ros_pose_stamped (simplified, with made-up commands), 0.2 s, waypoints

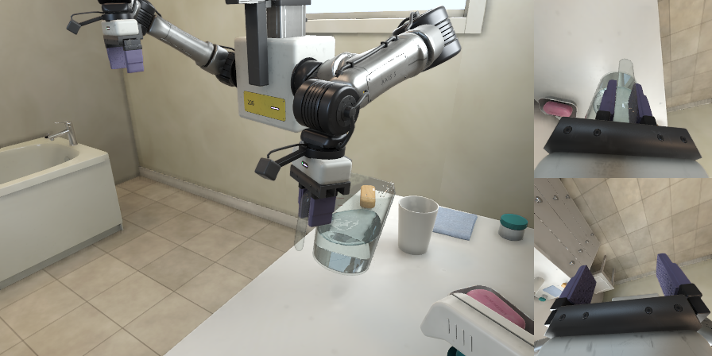R 517 -6 345, 0 0 -100, 0 -100 0, 94. L 482 593 155, 8 -3 -100, -29 -96 0, 22. Camera 893 967 461, -59 -70 -40, -76 65 -3
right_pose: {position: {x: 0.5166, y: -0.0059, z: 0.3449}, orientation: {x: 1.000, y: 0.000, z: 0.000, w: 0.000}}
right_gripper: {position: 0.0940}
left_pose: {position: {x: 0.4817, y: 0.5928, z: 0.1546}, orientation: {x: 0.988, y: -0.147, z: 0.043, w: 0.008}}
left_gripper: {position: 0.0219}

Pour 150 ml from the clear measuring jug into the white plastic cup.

right_pose: {position: {x: 0.5174, y: -0.0063, z: 0.3455}, orientation: {x: 1.000, y: -0.001, z: 0.000, w: 0.000}}
left_pose: {position: {x: 0.5149, y: 0.6045, z: 0.1390}, orientation: {x: 0.989, y: -0.147, z: -0.022, w: -0.003}}
left_gripper: {position: 0.0000}
